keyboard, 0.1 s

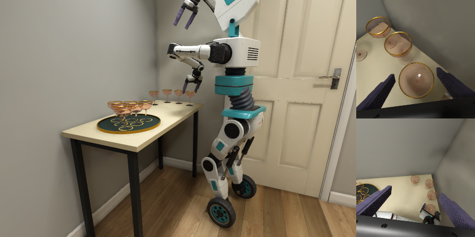R 24 -270 1527, -49 80 33, 60 4 80, 128. L 99 233 1663, -26 83 50, 89 0 46, 112. Base. Camera 1114, 0 28 96, 100 0 0

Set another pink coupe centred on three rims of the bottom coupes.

L> f7
